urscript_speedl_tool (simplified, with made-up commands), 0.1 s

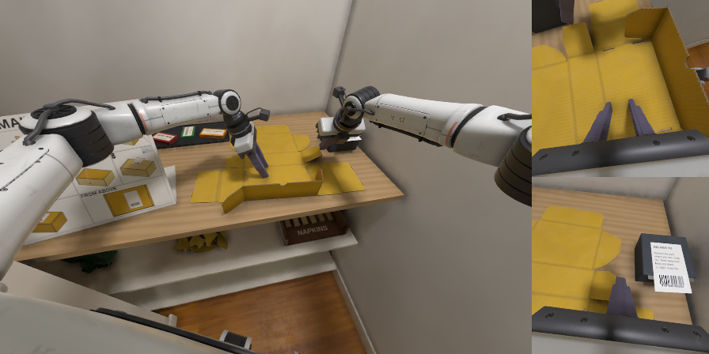R 217 393 559, -4 85 53, 100 -1 8, 0. L -5 428 464, 38 92 1, 1 0 -100, 39. Base. Head 13 45. Camera 1296, 0 71 71, 100 0 0

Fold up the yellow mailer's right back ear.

right: speedl(in_tool([0.027, -0.101, -0.046, 0.00, 0.00, 0.00]), a=5)
right: rq_move(254)
left: speedl(in_tool([0.000, 0.000, 0.000, 0.00, 0.00, 0.00]), a=5)
left: rq_move(175)
set_base([0.000, 0.000, 0.00])
set_head([0.00, 0.00])
